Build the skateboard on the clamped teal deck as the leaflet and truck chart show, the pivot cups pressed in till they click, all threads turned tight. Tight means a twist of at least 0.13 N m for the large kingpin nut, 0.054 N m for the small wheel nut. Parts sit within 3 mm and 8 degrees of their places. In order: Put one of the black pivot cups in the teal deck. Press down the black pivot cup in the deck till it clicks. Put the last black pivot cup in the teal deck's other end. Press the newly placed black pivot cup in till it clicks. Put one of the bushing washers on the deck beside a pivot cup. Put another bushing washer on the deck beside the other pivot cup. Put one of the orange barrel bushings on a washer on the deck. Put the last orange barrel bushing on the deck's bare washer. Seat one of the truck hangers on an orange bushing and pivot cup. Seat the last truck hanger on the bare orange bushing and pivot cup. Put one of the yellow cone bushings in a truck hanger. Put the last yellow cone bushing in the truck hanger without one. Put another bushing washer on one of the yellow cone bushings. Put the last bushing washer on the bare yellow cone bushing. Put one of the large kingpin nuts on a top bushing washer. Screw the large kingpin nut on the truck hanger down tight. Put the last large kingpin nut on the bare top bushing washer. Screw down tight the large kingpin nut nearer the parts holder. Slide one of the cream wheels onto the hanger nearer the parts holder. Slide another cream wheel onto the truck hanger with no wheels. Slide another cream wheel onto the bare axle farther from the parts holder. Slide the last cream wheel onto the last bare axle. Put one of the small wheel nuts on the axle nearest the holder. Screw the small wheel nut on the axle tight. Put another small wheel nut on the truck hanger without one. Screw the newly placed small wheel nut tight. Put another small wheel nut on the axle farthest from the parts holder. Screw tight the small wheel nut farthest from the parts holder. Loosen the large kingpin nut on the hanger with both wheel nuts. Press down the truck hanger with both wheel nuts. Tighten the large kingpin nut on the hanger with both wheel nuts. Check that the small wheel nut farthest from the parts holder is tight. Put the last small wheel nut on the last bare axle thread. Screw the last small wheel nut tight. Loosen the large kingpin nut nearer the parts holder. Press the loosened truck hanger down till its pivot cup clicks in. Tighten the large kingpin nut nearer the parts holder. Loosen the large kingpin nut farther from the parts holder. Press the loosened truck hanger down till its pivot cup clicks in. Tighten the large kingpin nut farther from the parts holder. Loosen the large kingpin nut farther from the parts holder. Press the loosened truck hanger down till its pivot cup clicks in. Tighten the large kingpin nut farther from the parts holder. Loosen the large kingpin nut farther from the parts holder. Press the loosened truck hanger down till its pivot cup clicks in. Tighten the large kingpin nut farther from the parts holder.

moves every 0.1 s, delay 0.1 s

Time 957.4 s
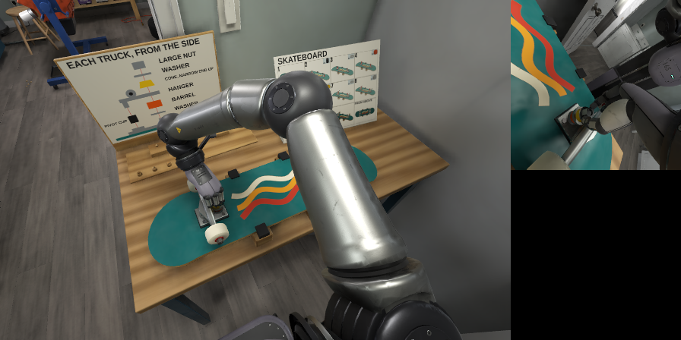C551 R475627328500600500564500423008t513524604i513553605m505536562r491534556e515547316 E475552

R500500499500467500500i500496500
R500499499501454500500t500499500i500498500
R500499499501448500500t501507499i501494498m500500499r500500499
R500499499501445500500t501512497i502489496m500500497r500500497
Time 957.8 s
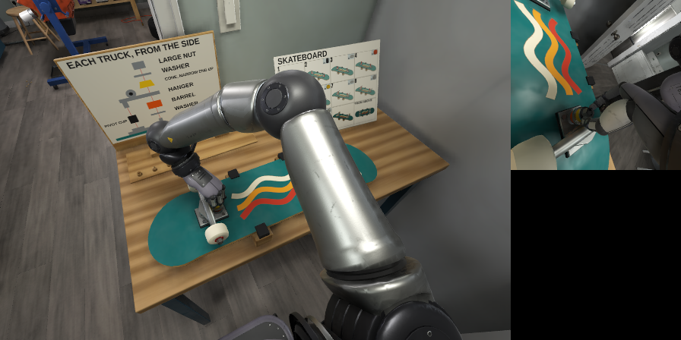C551 R475627328500600500588500452009t513522604i513552606m505536562r491534556e513546315 E475552

R500499500500444499500t501513497i502488496
R499499500500444499500i502488496
R499499500500444499500t501513496i502487495m500500497r500500498
R499499499500444500500t501515496i502485494r500500498
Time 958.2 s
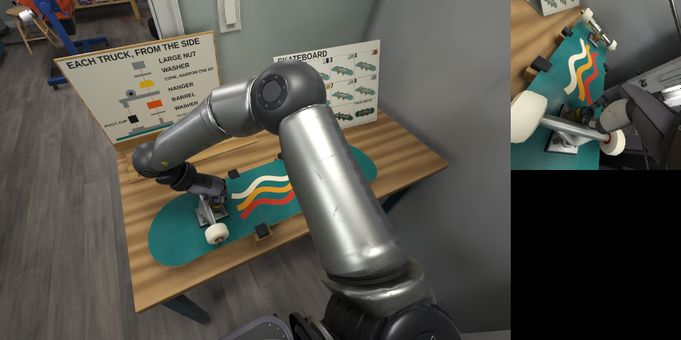C551 R475627328500600500599500514006t513525604i513551605m505537560r491534553e511541312 E475552

R500499499500444500500t502516495i503483493r500500498
R500499499500444500500m500500497r500500498
R500499499500444500500t501515495r500500498
R499499499500444500500r500501498
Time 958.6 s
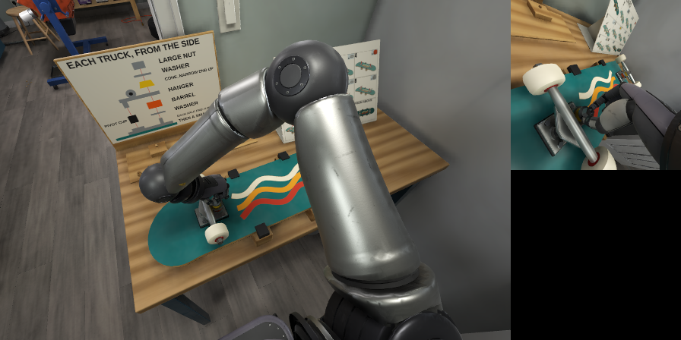C551 R476627328500600500570500571006t513526604i514550605m505537556r491534550e515535310 E475552

R499499499500444500500m500500498r500501498
R499499499500444500500
R499499498500444500500
R499499498500444500500t503515495m500501499r500501499
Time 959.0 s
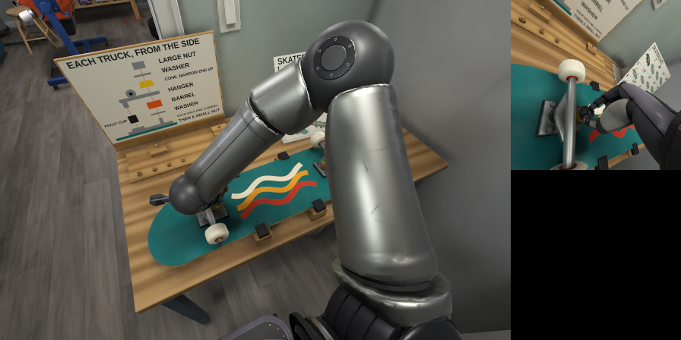C551 R475627328500600500513500599006t512526604i514550605m505537554r491535548e525531310 E475552

R499499498500444500500
R499499498500444500500i502485494m500501499r500501499
R499499498500444500500
R499499498500444500500
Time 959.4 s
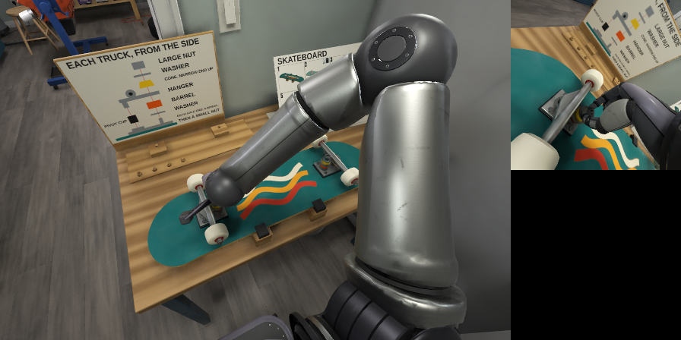C551 R475627328500600500450500587006t512526604i514551605m505538553r491536547e538529309 E475552

R499499498500444500500i502483493
R499499498500444500500
R499499498500443500500
R500499498499443500500
